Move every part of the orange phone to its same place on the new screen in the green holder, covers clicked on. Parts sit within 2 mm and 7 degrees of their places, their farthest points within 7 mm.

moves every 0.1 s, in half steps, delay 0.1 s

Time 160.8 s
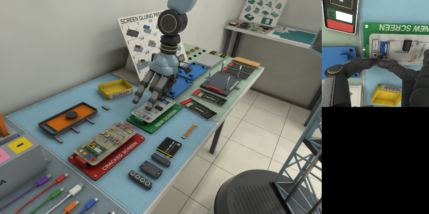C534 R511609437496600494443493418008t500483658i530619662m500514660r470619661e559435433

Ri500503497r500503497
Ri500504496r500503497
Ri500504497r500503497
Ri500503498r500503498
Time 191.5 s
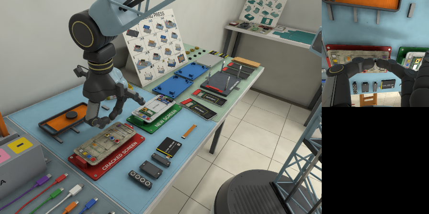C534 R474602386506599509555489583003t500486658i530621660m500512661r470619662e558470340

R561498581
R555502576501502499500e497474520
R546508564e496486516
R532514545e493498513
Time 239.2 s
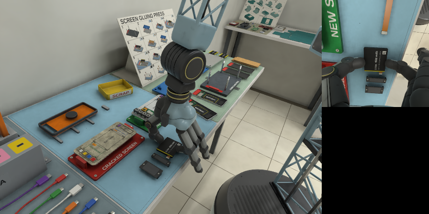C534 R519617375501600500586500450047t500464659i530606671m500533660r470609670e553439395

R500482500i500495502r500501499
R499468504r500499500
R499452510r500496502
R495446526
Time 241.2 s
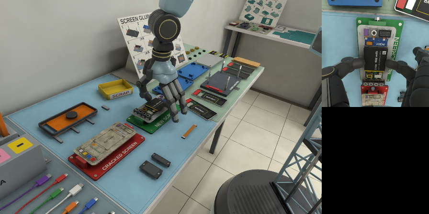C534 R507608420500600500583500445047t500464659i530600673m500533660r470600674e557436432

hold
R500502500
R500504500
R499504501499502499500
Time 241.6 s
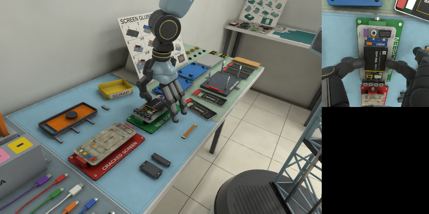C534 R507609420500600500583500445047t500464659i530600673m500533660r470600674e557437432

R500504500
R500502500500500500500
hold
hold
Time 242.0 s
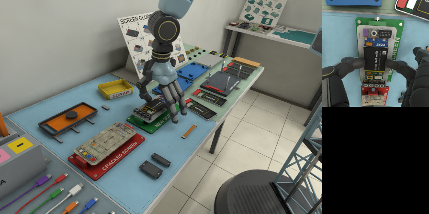C534 R506609420501600500583499444047t500464659i530600673m500533660r470600674e557437433

hold
Rt500502499m500498499
Rt500499500m500499500
Rt500499501m500501500
hold
Rt500498503i500503498m500503503r500503498
R501500501t500499501i500512493r500513492
Rt500499501i500518489r500516490
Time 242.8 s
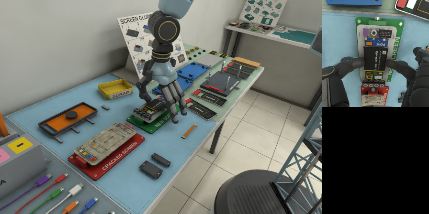C534 R506609420501600500583499444051t500462661i530604671m500536662r470605672e557437433

Ri500514491r500516489
Ri500510493r500512491
Ri500508494r500508493
hold
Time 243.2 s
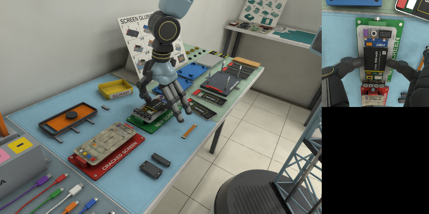C534 R507609420501600500583499444052t500461661i530620660m500537663r470622659e557437433

R500496500i500504497
R500488500i500502498r500502498
R503476497t500504497i500501499m500496497
R507466490t500507497m500493497
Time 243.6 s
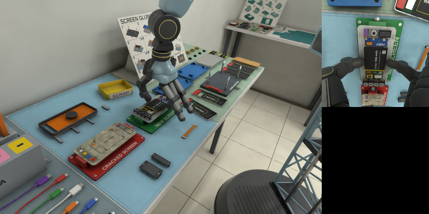C534 R507607420501600500583499444050t500462660i530624657m500536662r470624657e558435433

R517468477t500510498m500490498
R528480460499500499500t500509499m500489500
R542492443m500489500
R554498427t500506500m500489500
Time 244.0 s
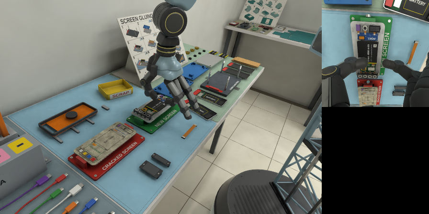C534 R512602413501600499583499444028t500472658i530624657m500523660r470625657e561430428

R562504416t500508500m500495500
R565510413499500499500t500502500m500499499
R560520421t500501498i500498502m500494497r500498502
R550530434500500497500t500499500i500501500m500498500r500500501
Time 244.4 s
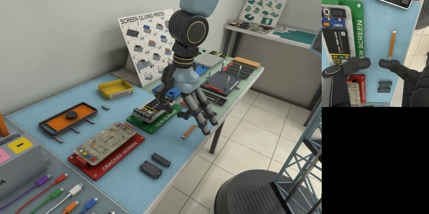C534 R525605395501600499583498444017t500476658i530624657m500517659r470624657e561427413

R537544450t500503500
R524558470t500505500
R511550486t500503500
R504526496t500504498i500499501m500492496r500499501
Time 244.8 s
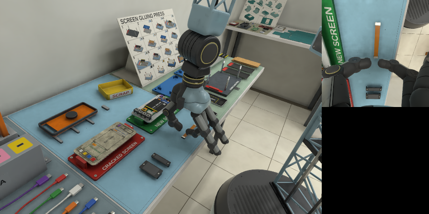C534 R531615388502600499583497444013t500480658i530624658m500516660r470623658e555434403

Rt500501500i500501499m500499500r500501499
Rt500501500i500501499m500499500
Rt500501501m500504502r500502498
R500502500i500502498
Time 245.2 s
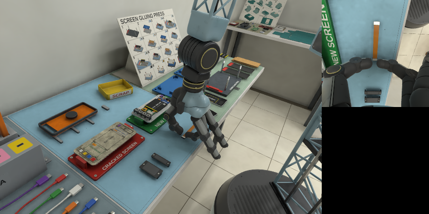C534 R531616388502600499583497444009t500481658i530623659m500514659r470623659e555435403

R500504500
R500506500t500501500r500503497
R500506500
R500506500
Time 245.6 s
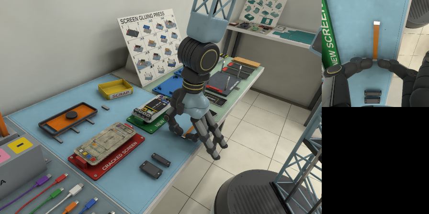C534 R531617388502600499583497444010t500482658i530623659m500515660r470623659e554436403

R499506501
hold
R500502500
hold
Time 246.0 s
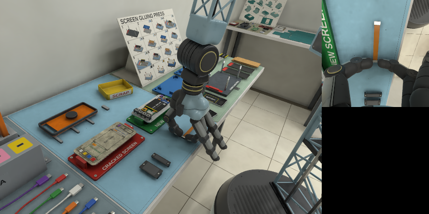C534 R531618388502600499583497444010t500482658i530623659m500515660r470622659e554437402

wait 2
Rt500504500i500502498m500497500r500502498
Rt500505500m500495500
Rt500505500m500495500
Rt500499500m500499500
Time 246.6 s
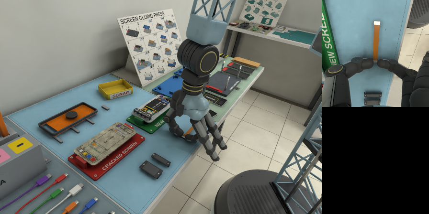C534 R531618388502600499583497444005t500485659i530622659m500514661r470621660e554436402

Rt500501498i500501499m500496497r500502498
Ri500497502r500498502
Rt500503498i500495504m500495497r500496503
Ri500496503m500496498r500496503
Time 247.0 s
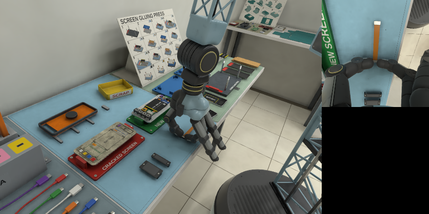C534 R531618388502600499583497444006t500484658i530616664m500513660r470619662e554437402

Ri500499501r500496503
Rr500494504
hold
R500498500i500500499r500495503
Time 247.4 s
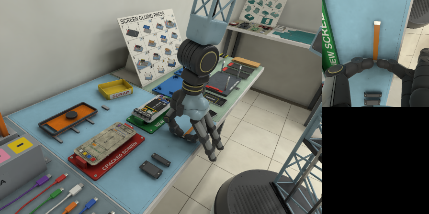C534 R531618388502600499583497444006t500484658i530614666m500513660r470612667e554437402

R500494500i500499500r500495503
R501488501i500499501r500494503
R501482501i500494504
R497470503i500495503
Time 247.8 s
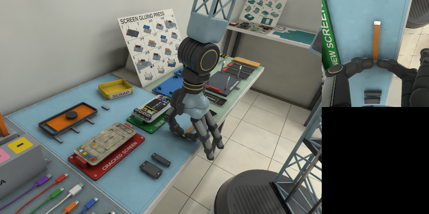C534 R531615388502600499583498444006t500484658i530613667m500513660r470605670e555435403

R490452507i500500499e526464519
R478446517e527462532
R461452529e522472544
R441466546500500500500e511490555
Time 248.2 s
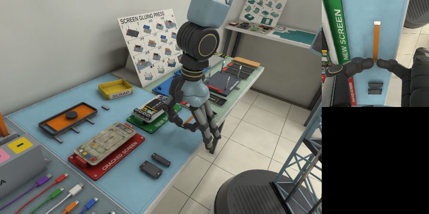C534 R527605391502600499583498444006t500484658i530607671m500513660r470605671e560428409

R423478559500500503500e499506561
R413488566
R412496568501500501500
R419502563503500503500
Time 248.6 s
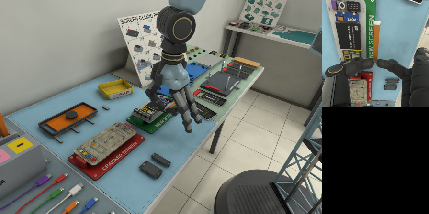C534 R509602405501600499583499444006t500484658i530607671m500513660r470605671e559431422

R430506552
R450514537
R471526524
R486530512
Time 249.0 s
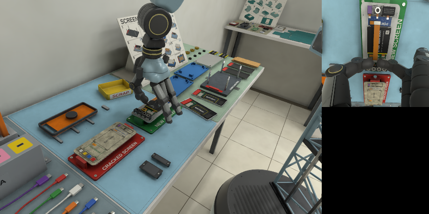C534 R498605413500600500583500444006t500484658i530607671m500513660r470605671e556437428

R494522503
R497510500
hold
R501500499
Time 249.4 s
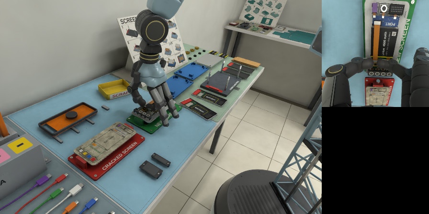C534 R497608414500600500583500444006t500484658i530607671m500513660r470605671e554440428

hold
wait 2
R501502501
R501504501501502501500
R501506501
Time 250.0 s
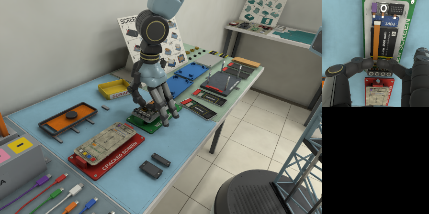C534 R497609414500600500583501444006t500484658i530607671m500513660r470605671e554440428

R501504499
hold
hold
Rt500503499i500505496m500497499
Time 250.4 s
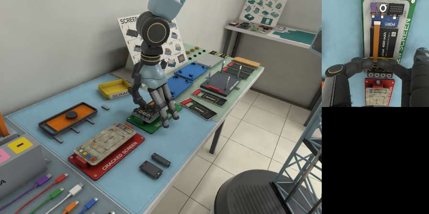C534 R498609414499600501583501444006t500484658i530607671m500513660r470605671e554440427

Rt500501500i500502499m500499500
Rt500499500i500501500m500501500
hold
Rt500498500m500502500
Ri500506496m500502500r500506496
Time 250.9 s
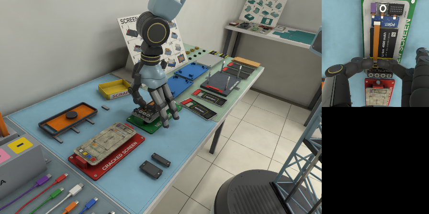C534 R498609414499600501583501444008t500483658i530608670m500514660r470605670e554440427

Ri500508494m500502500r500510494
Ri500507495
hold
Ri500506495r500506496
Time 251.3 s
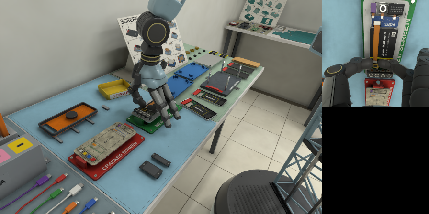C534 R498609414499600501583501444010t500482658i530613666m500516660r470614665e554440427

Ri500506495r500508494
Rr500507494
Ri500505496r500505496
Ri500505496r500503497
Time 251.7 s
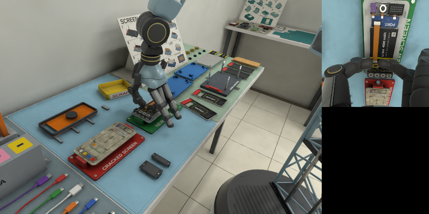C534 R498609414499600501583501444010t500482658i530616665m500516660r470623659e554440427

Ri500505496r500502498
R500492500i500505496
R499482496t500498500i500505496m500501500
R494474480t500495500i500505496m500505500r500503497
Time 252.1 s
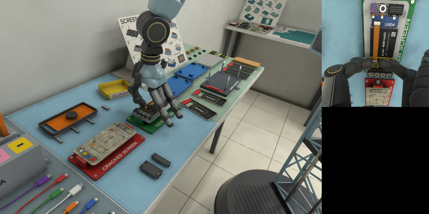C534 R497608413499600501583501444011t500482658i530621660m500516660r470620661e555439427

R492476462499500499500t500493500m500507500r500503497
R489490451r500503497
R491504455r500503497
R494508472i500502498r500503497
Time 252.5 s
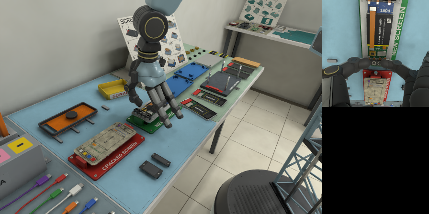C534 R496605405500600500583500444023t500476658i530623659m500522660r470618663e554438423

Rr500507494
hold
Ri500503497r500507493
Rr500503497
